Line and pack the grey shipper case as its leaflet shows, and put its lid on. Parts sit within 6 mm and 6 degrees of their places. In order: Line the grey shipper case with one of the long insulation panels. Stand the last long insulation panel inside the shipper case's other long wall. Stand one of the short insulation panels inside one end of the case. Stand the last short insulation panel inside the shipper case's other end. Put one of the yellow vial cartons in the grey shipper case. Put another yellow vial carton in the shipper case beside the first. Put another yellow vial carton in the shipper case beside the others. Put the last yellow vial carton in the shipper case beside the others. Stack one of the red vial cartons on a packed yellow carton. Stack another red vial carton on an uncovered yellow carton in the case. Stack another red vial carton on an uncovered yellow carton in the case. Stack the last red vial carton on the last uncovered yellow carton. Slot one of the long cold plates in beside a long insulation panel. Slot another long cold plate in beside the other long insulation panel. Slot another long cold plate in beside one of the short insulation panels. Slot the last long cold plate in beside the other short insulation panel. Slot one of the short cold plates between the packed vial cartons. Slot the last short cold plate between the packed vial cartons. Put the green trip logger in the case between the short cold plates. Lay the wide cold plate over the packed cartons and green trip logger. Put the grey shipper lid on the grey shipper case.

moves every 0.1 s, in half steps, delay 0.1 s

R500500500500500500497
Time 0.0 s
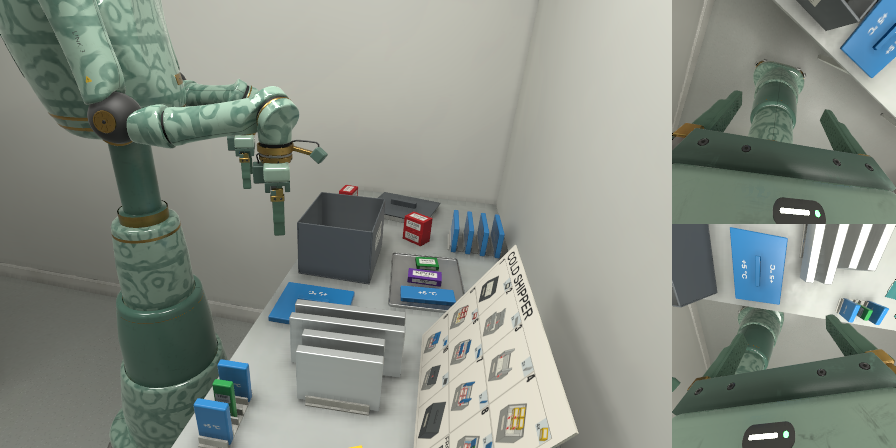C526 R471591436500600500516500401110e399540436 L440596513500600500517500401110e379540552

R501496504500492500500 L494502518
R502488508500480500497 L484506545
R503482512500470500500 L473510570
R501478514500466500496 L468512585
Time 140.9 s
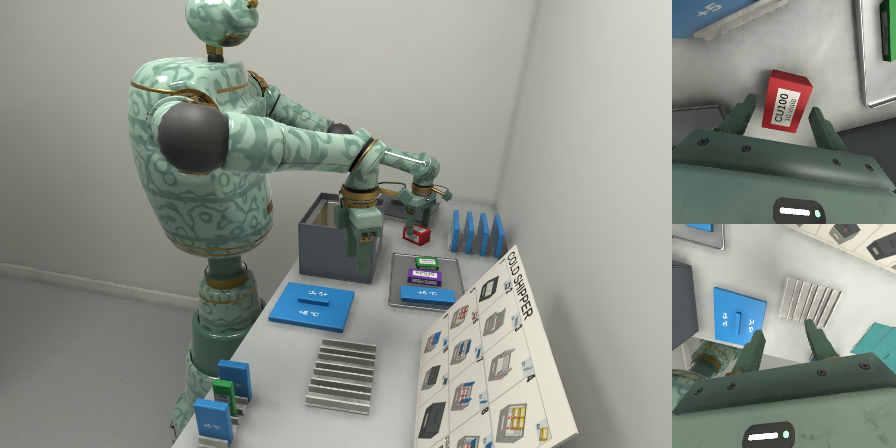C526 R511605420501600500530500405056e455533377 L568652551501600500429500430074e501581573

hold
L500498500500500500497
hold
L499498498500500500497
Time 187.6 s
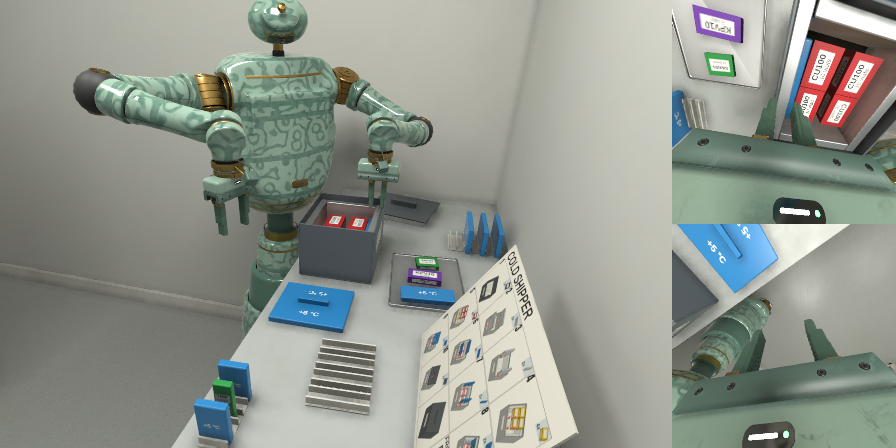C526 R442605455501600500447500415056e374534470 L534614516500600500402500522021e568575581

L601506539500500500504e526504567
L601506539e521504561
L601504539e518502558
L602504537e513500553
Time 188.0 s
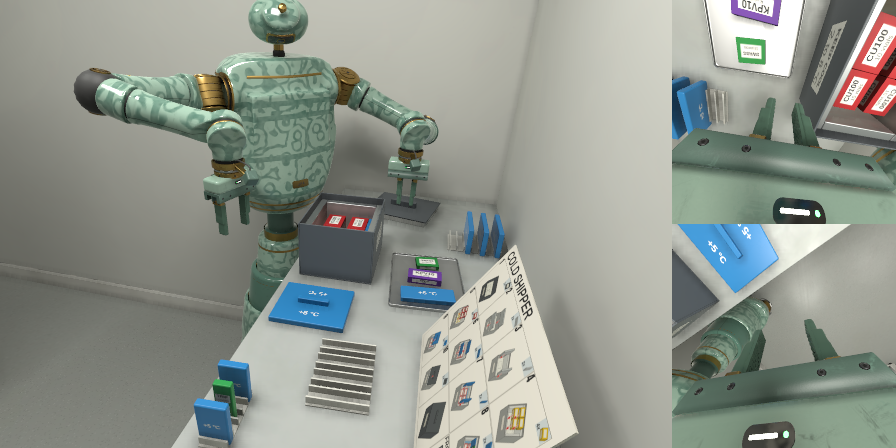C526 R443605455501600500447500415056e373534470 L556616525499600500403499522025e573576595

L604506538501502498500e510500548
L603506540e507500543
L599506539500500500503
L601504539500500500500
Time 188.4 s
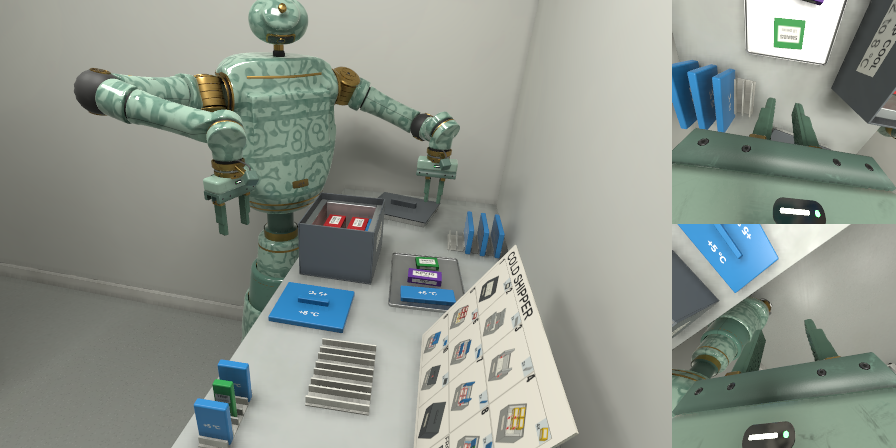C526 R443605455501600500447500415056e374533470 L578617533499600500403499523025e575576604

L600508537
L600510537
L592526535
L581550532
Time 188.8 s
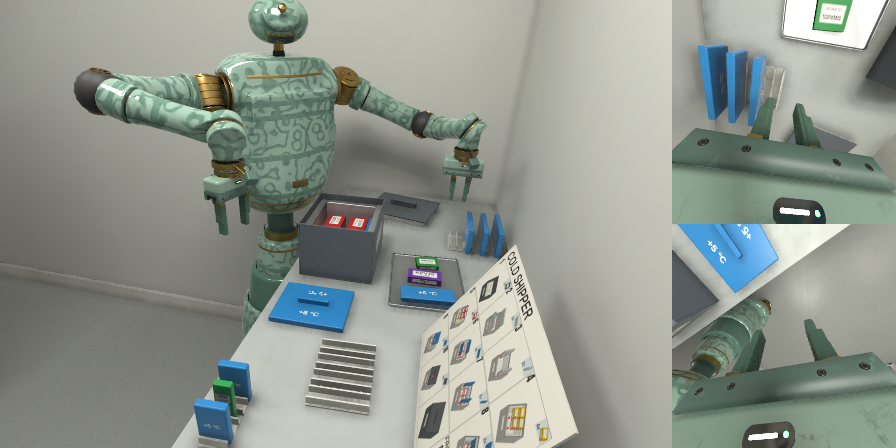C526 R443605455501600500447500415056e374533470 L599619541499600500403499523028e575576608

L558568522501500498503
L530568510
L510550503
L500524500
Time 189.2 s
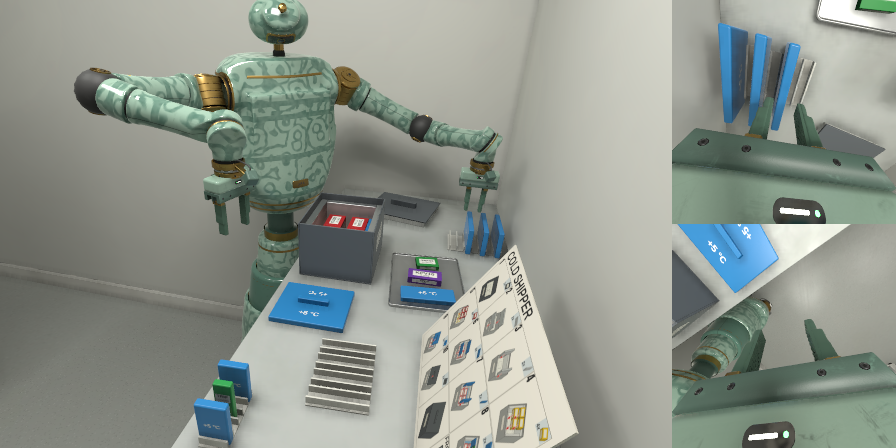C526 R443605455501600500447500415056e374533470 L610632545499600501403498523031e573580606

hold
hold
hold
hold
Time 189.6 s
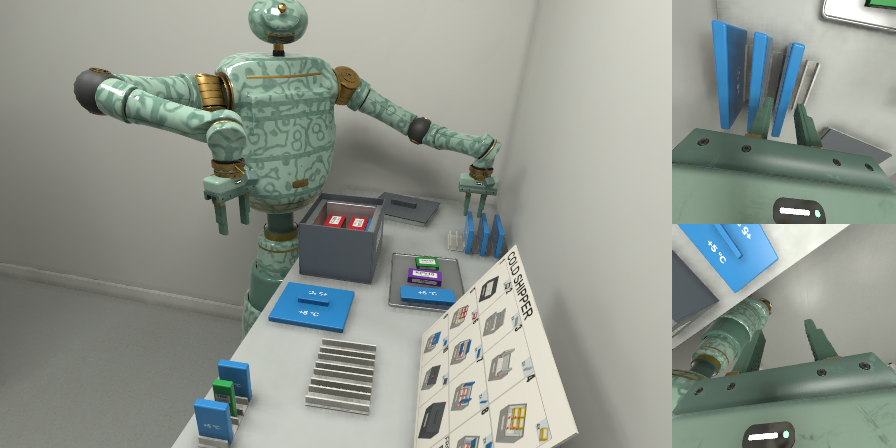C526 R443605455501600500447500415056e374533470 L609633544499600500403499523031e573581606

hold
L499510502499500498500
L499520502e491516502
L499524502
L498522499498500499500
L498516499
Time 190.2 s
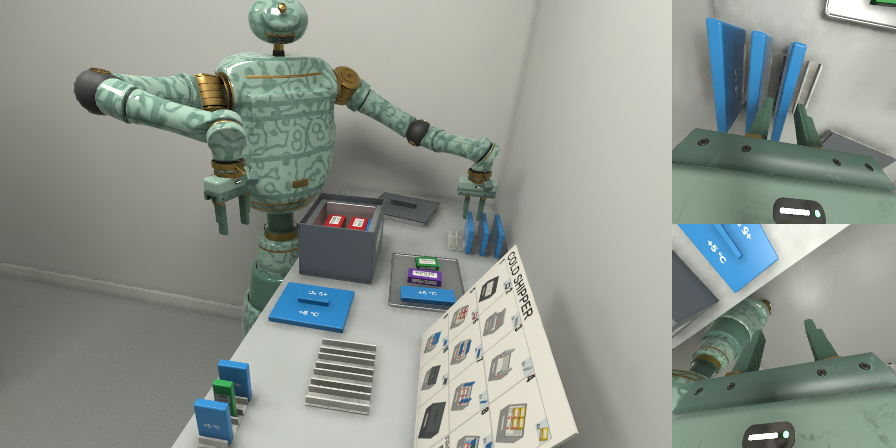C526 R443605455501600500447500415056e374533470 L610637545500600500403500523031e571583606

L499510502
L499506502
hold
hold
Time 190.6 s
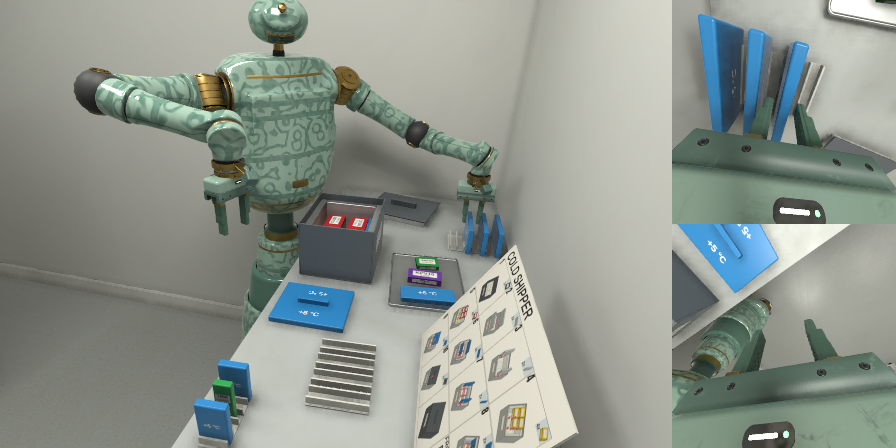C526 R443605455501600500447500415056e374533470 L609640545501600499403501523031e571584607

L498498499501500498495
hold
L499500502500500500495
hold
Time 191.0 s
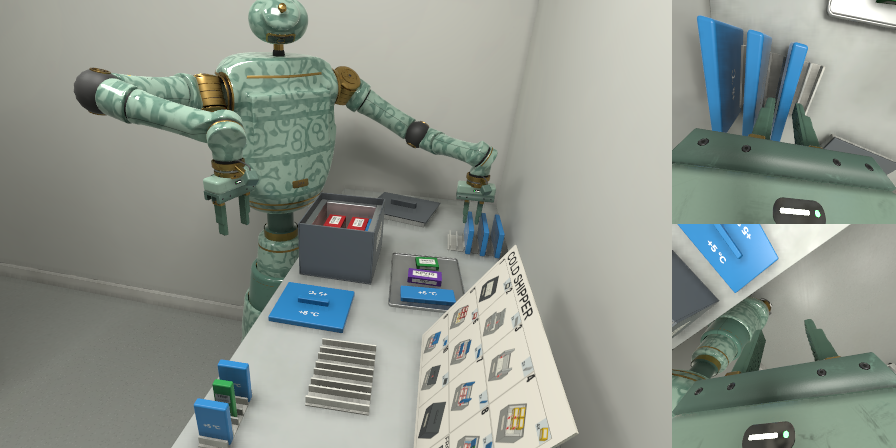C526 R443605455501600500447500415056e374533470 L609640545501600499403502523022e571584607

L500500500500500500495
L500498500
L500498500500500500495
hold
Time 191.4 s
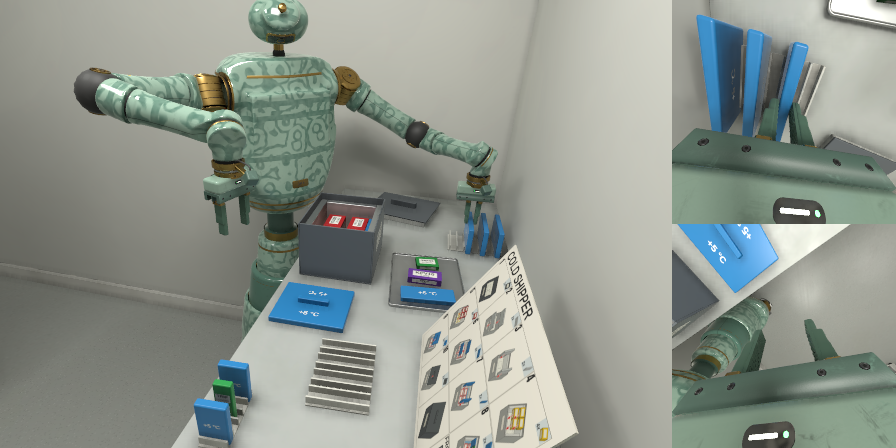C526 R443605455501600500447500415056e374533470 L609640545501600499403501523016e571584607

L500498500500500500495
hold
hold
L499474502
L494448500
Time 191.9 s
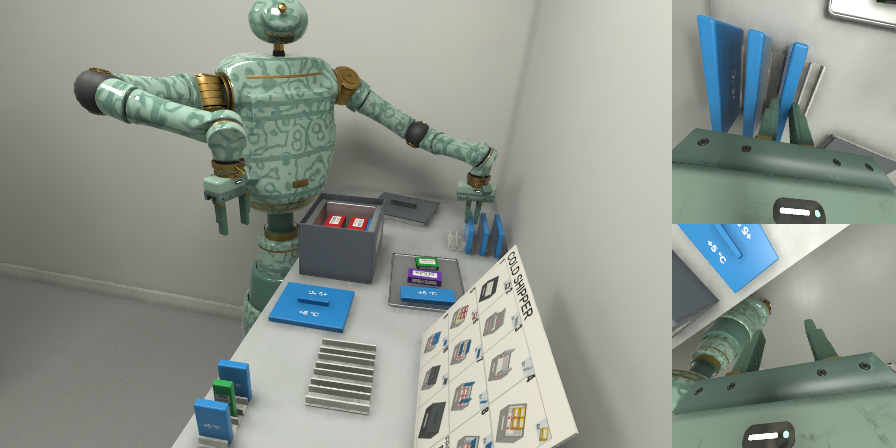C526 R443605455500600500447500415056e374533470 L609638545501600499403501523016e571584607

L469430494
L441426488
L422426483
L414430481
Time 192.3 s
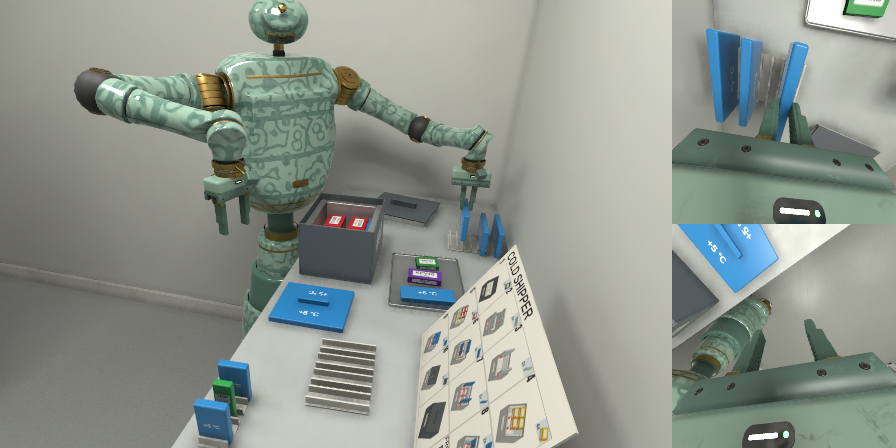C526 R443605455500600500447500415056e374533470 L599624543502600499403502523016e574579610

L410432480
L410436482
L408436482
L406436481
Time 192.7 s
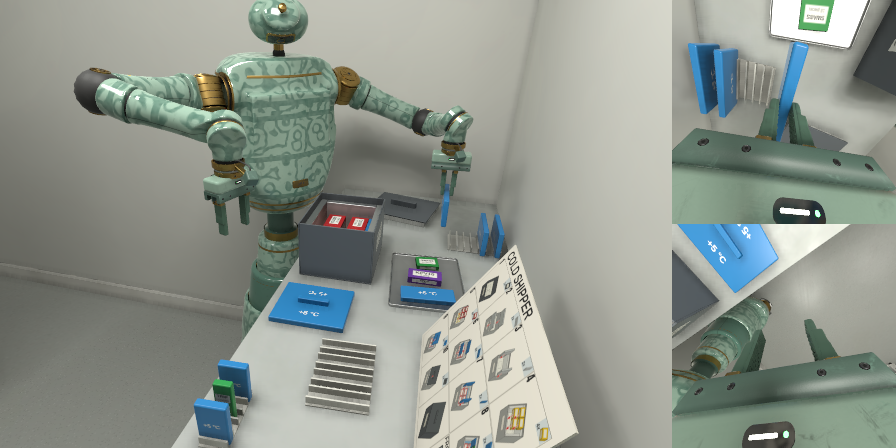C526 R443605455500600500447500415056e374533470 L580611539502600499403502523016e577572609

L404438481
L402444480
L400450480501498502500e503466451
L398456477
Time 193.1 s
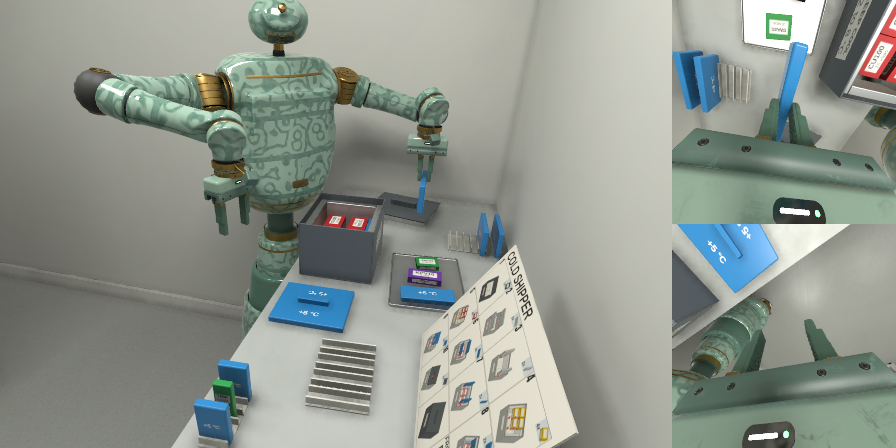C526 R443605455500600500447500415056e374533470 L560599535501600499403501523016e578564602

L397460477
L392466478
L392472480500500500500e484472427
L392478480e477478424
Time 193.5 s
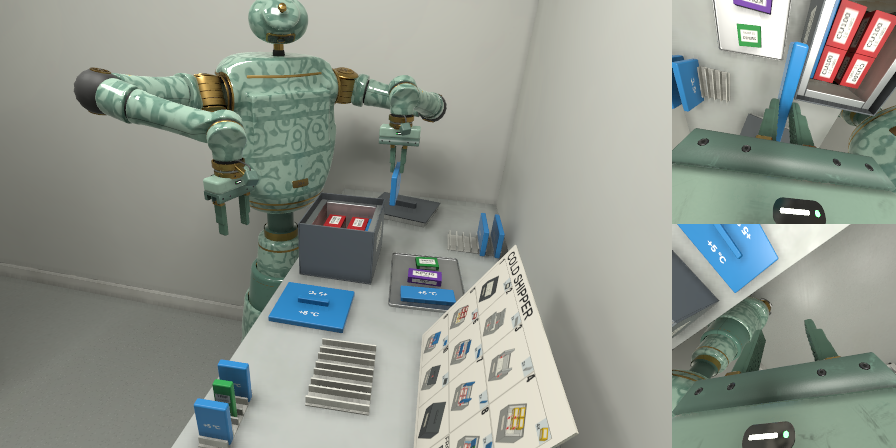C526 R443605455500600500447500415056e374533470 L539593530501600500403501522016e576557588

L390484477e470480420
L388490477e462480417
L390498477e454486417
L390500477e445488417
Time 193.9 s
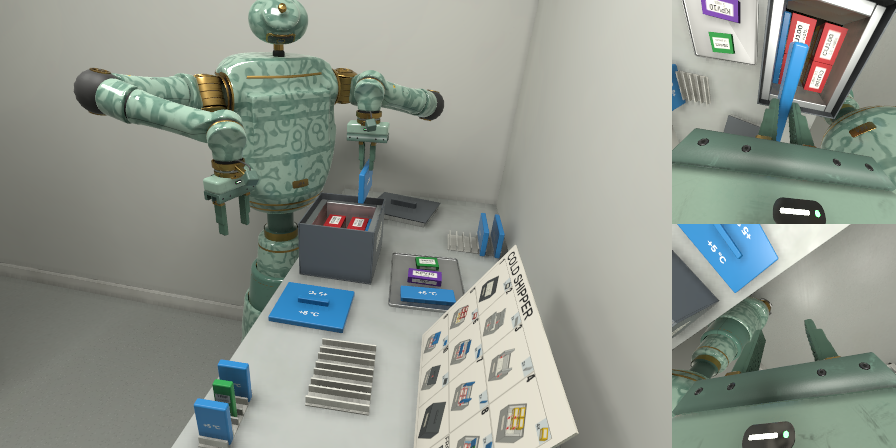C526 R443605455500600500447500415056e374533470 L516591525501600500403501523016e568553570

L390502477499498502500e439492420
L394504478e437494427
L415516484e446510446
L443524489
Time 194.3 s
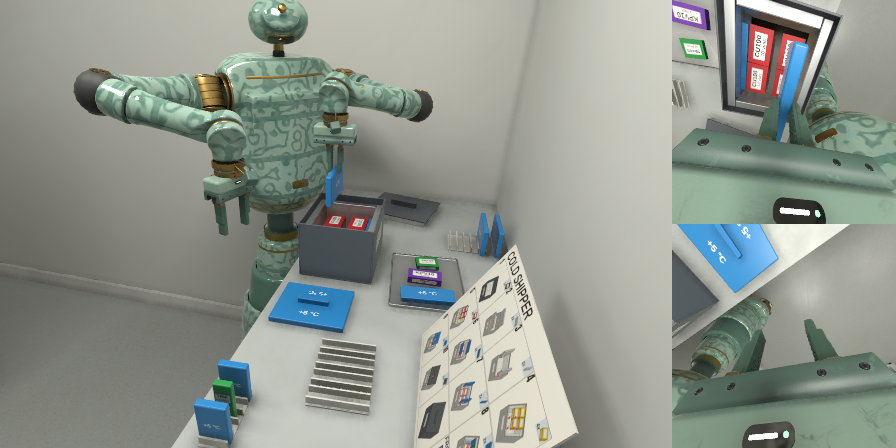C526 R442605455501600500447500415056e374533470 L495593521501600500402501522016e556552556

L472520497
L492506500
hold
hold
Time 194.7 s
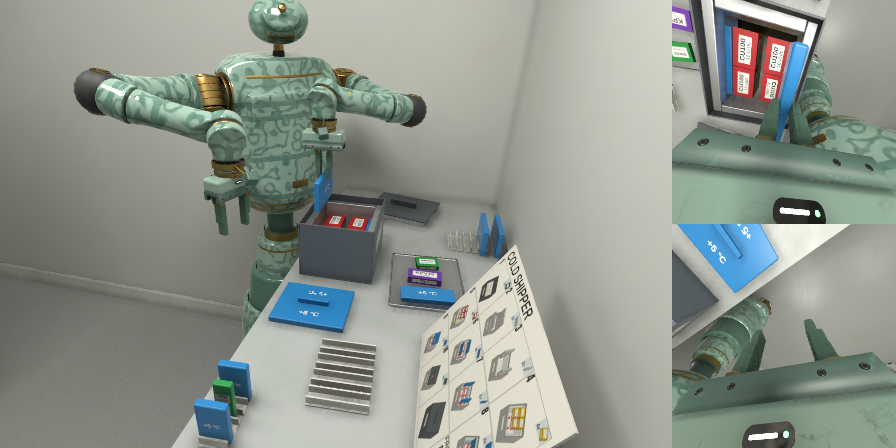C526 R443605455500600500447500415056e374533470 L491595520500600500402500522016e553554554

L498522501
L498548501
L497556503499500502500
L495550503e495556511
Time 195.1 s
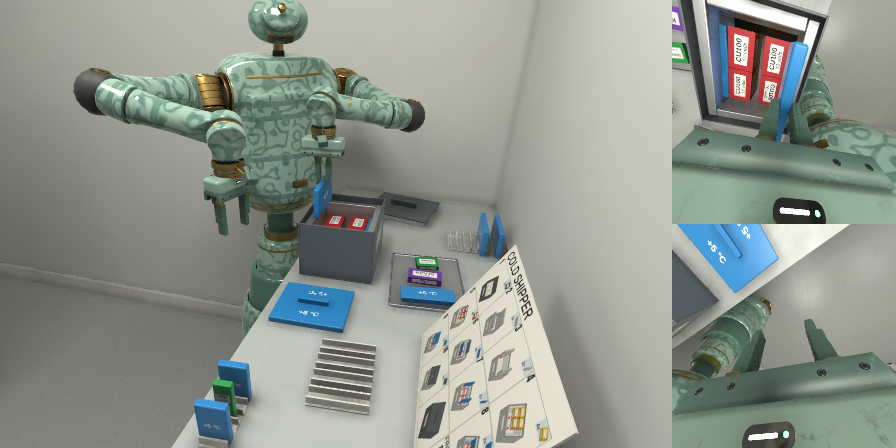C526 R443605455501600500447500415056e374533470 L491603520500600500402500522016e553561555

L491538504499500502500e494546509
L489530503499500502500
L493526502499500502500
L498528501
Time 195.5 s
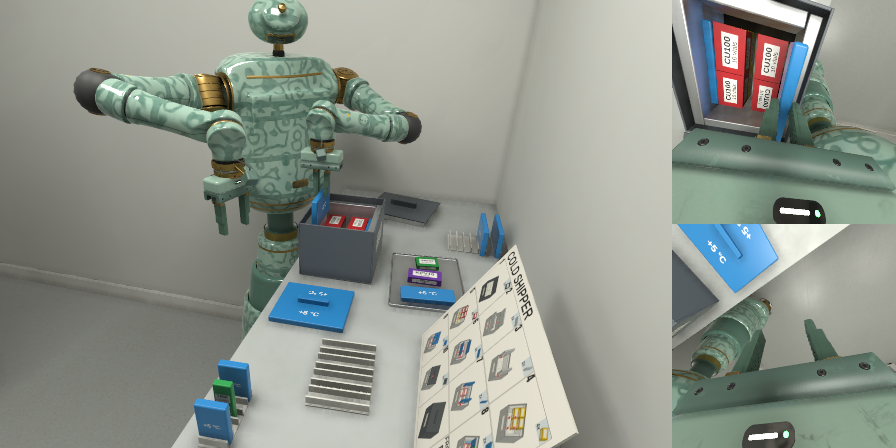C526 R443605455501600500447500415056e374533470 L489611520499600499402499521016e551569556

L499530502
L499534502
L499538502
L498540501e492540514
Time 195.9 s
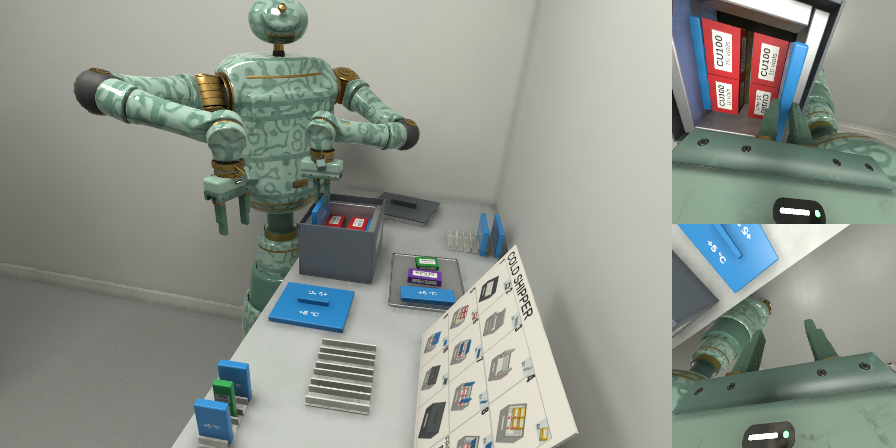C526 R443605455501600500447500415056e374533470 L489618520498600500402498521016e551575558

L498534501e491536512
L498522501
L499510502
hold
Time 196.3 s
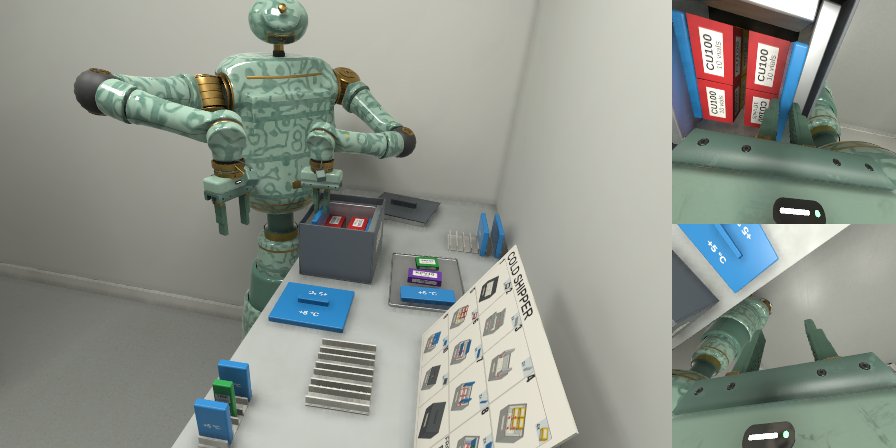C526 R443605455501600500447500415056e374534470 L489624520498600499402499521016e549580560

hold
hold
L498498501500500500510
L498498501500500500505
hold
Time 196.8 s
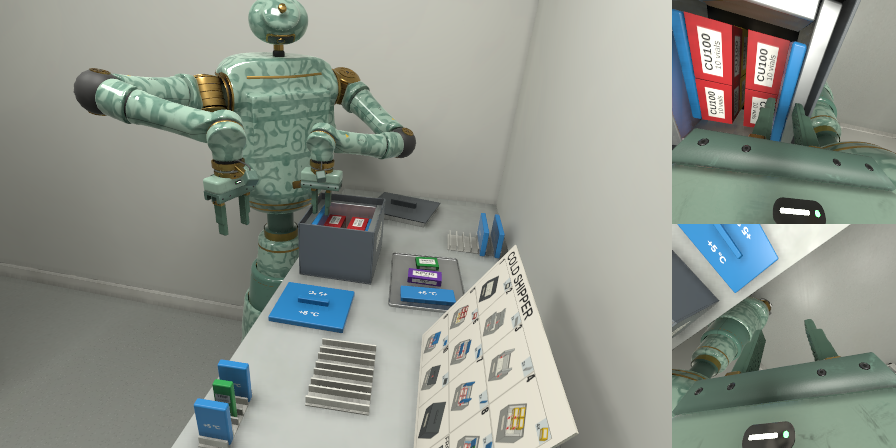C526 R443605455501600500447500415056e374534470 L489624520498600499402498521021e549580560

hold
L502494501
L502484501
L502462501
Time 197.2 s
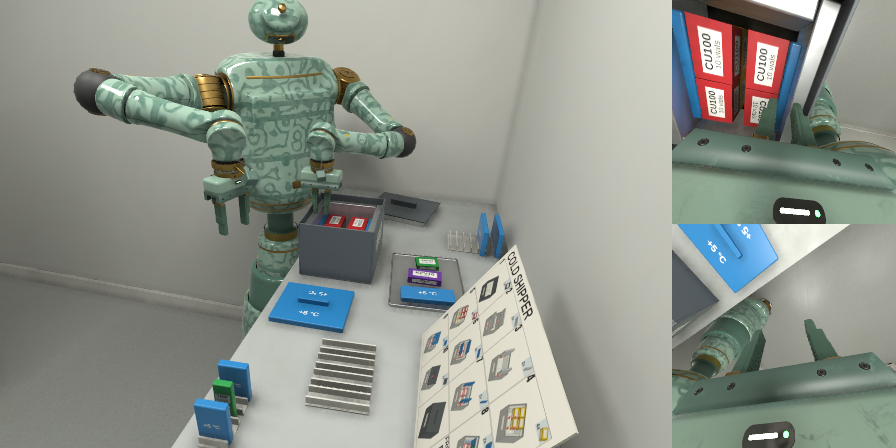C526 R443605455501600500447500415056e374534470 L489622520498600499402498521021e550579560

L502436501
L524430504e524444494
L560448510e545464526
L593474516e560484555
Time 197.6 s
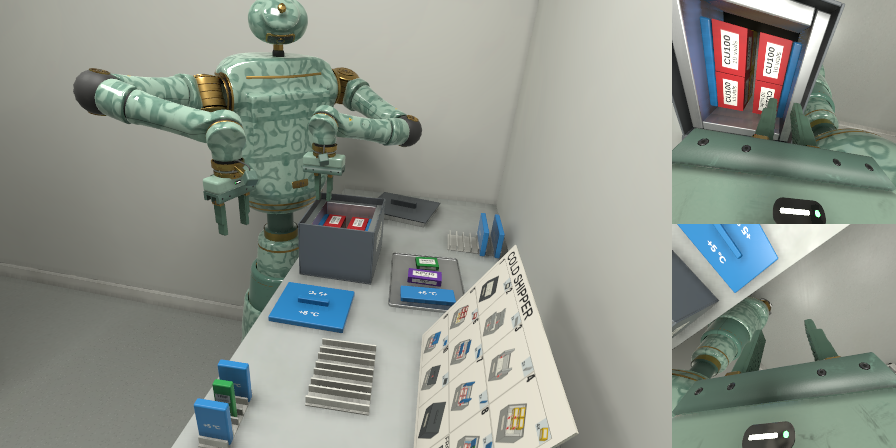C526 R442605455501600500447500415056e374533470 L495610521498600499402498521021e556569560

L608498520e563504575
L611512519501502498503e553516580
L611516517501502498500e546518583
L611516519e540516583
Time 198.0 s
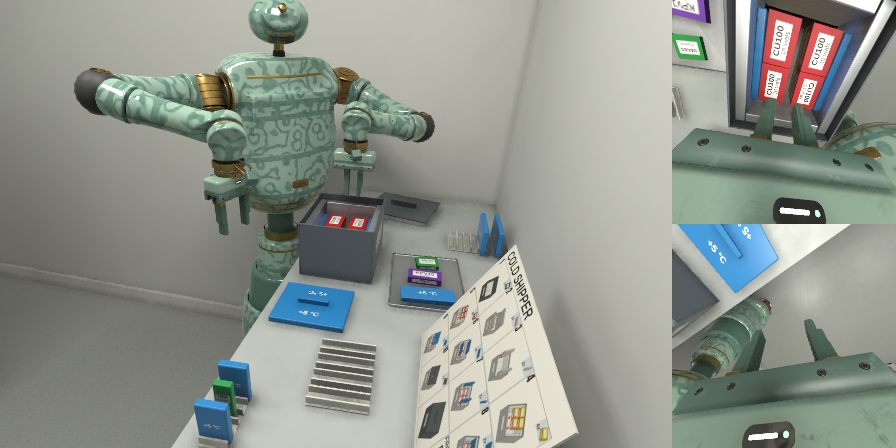C526 R443605455501600500447500415056e374533470 L518611525498600499403499522024e567571577

L613518520e533514579
L615516520e526512575
L613516520e519512569
L609516518501500498503e513510561
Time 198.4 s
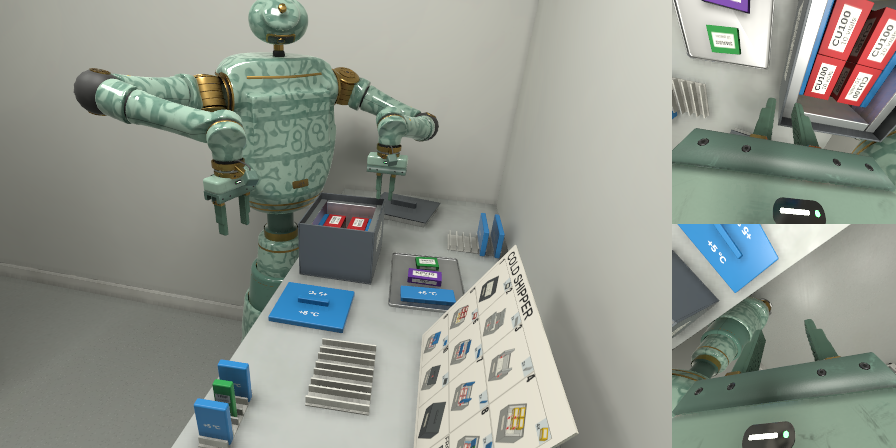C526 R443605455501600500447500415056e374534470 L542615529499600499403499522024e573574593

L611516517
L613516518
L611516519500502500500
L611516519
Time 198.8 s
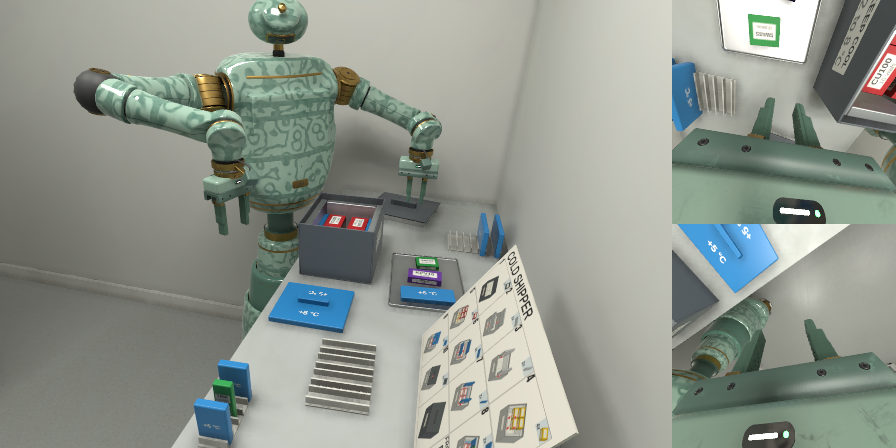C526 R443605455501600500447500415056e374534470 L565618533499600500403499523027e575575603

L613516518e498508522
L611516517e497510512
L611516517
L609516517501500498503
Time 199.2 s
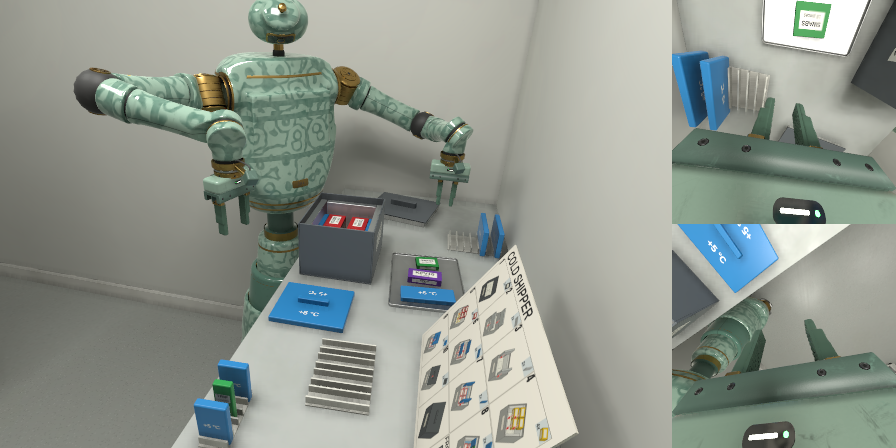C526 R443605455501600500447500415056e374534470 L589622537498600500403498523027e575576607

L609514517
L610518515499500496500
L609522517
L588532513
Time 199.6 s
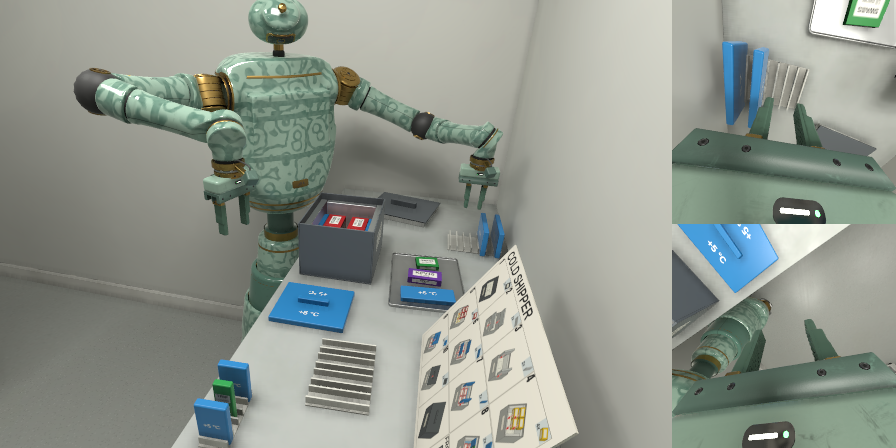C526 R443605455501600500447500415056e374533470 L612626541499600501403499524030e575575601

L556548507
L526546503
L509522498499502498500
hold
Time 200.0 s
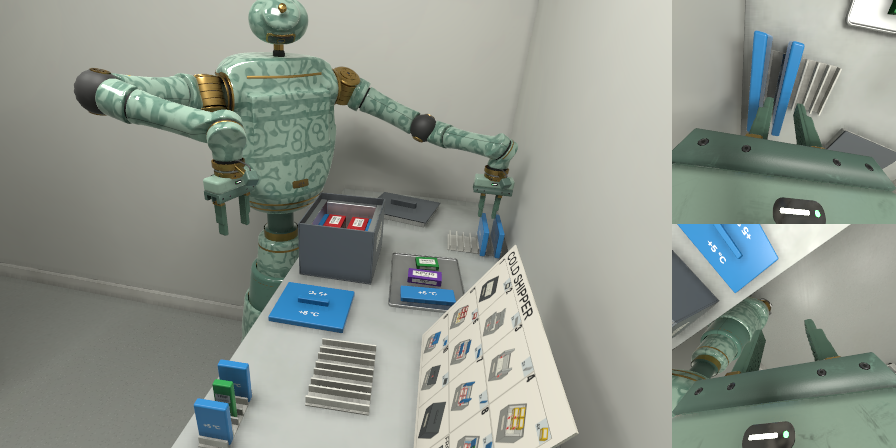C526 R443605455501600500447500415056e374533470 L620634542499600500403499524030e573576597

L499498498
hold
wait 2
L499500498
hold
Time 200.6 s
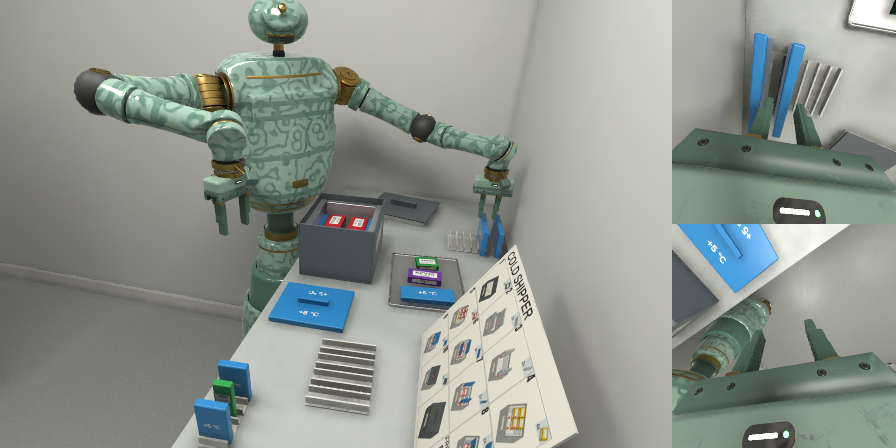C526 R443605455501600500447500415056e374533470 L620634542500600500403500524030e573576597

hold
hold
L497508503500498500500
L497518505
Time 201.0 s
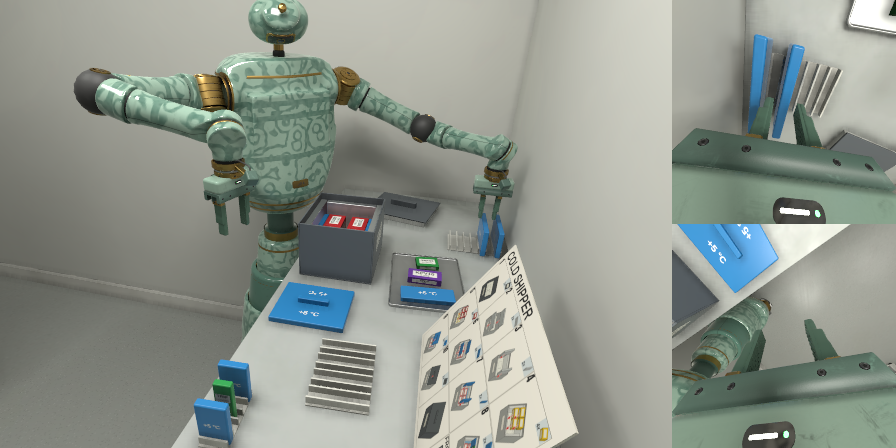C526 R443605455501600500447500415056e374533470 L620634542500600500403500524030e573577596

L498522506501498498500
L499522504
L499516502
L500512500
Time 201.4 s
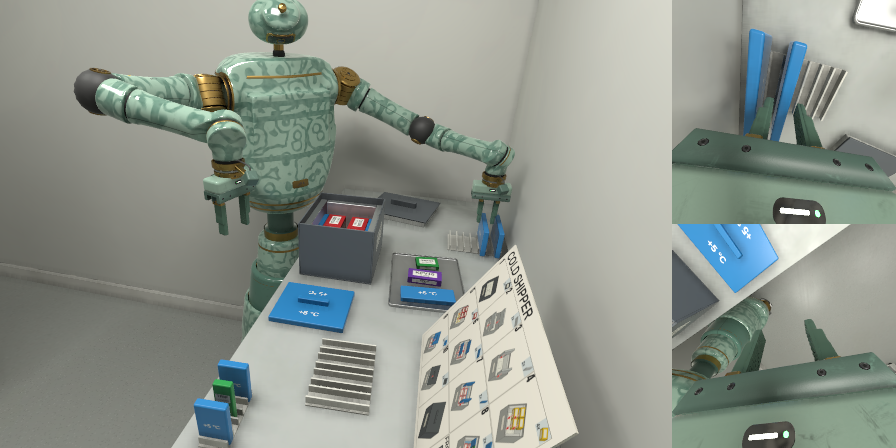C526 R443605455501600500447500415056e374533470 L620639542501600500403501523030e572578597

hold
hold
hold
L499498502500500500495
hold
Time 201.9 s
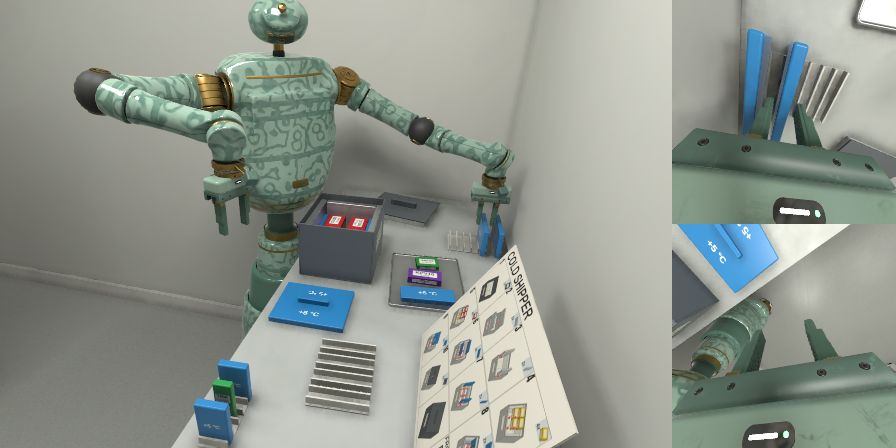C526 R443605455501600500447500415056e374533470 L620640542501600500403501523030e572579596

L500500500500500500495
L500500500500500500495
L500498500500500500495
L499498502500500500495
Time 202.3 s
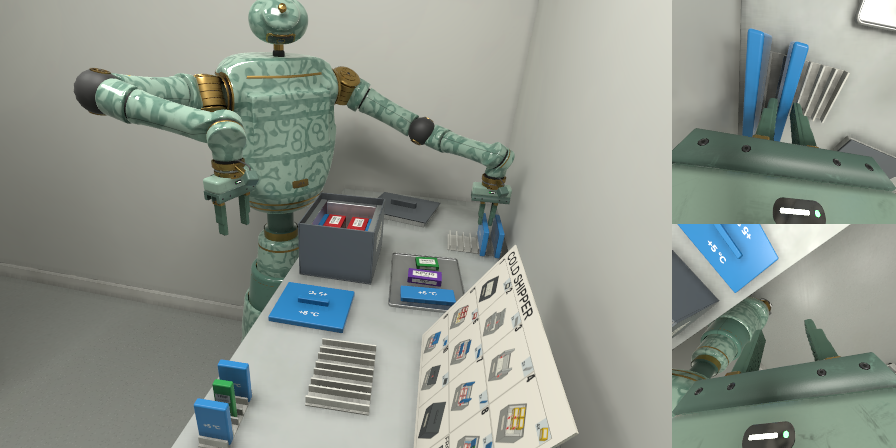C526 R443605455501600500447500415056e374533470 L620640542501600500403501523018e572579596

L499498502500500500495
L499498502500500500495
hold
L500498500500500500495
hold
